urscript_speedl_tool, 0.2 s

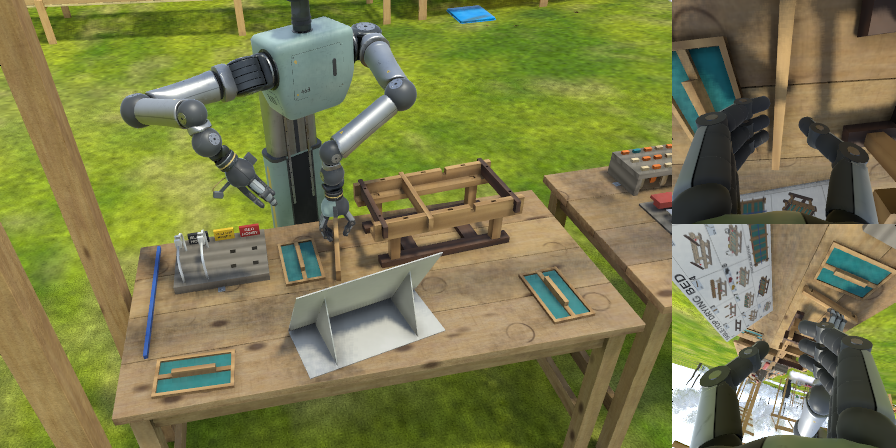R -238 869 1331, 58 82 4, -48 29 83, 34, tips 0 -27 145, 23 25 146, 0 25 146, -23 25 146. L -61 1162 1550, 2 100 0, 100 -2 4, 33, tips 0 27 145, 23 -25 146, 0 -24 146, -23 -25 147. Base. Camera 1251, -3 59 81, 100 6 0

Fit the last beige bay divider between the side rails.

speedl(in_tool([0.000, 0.000, 0.000, 0.00, 0.00, 0.00]), a=5) # right
rq_move(187) # right
set_thumb([0.000, 0.000, 0.000]) # right
set_index([0.000, 0.000, 0.000]) # right
set_middle([0.000, 0.000, 0.000]) # right
set_ring([0.000, 0.000, 0.000]) # right
speedl(in_tool([0.017, -0.016, 0.059, 0.06, 0.02, 0.04]), a=5) # left
rq_move(187) # left
set_thumb([0.000, 0.000, 0.000]) # left
set_index([0.000, 0.000, 0.000]) # left
set_middle([0.000, 0.000, 0.000]) # left
set_ring([0.000, 0.000, 0.000]) # left
set_base([0.000, 0.000, 0.00])
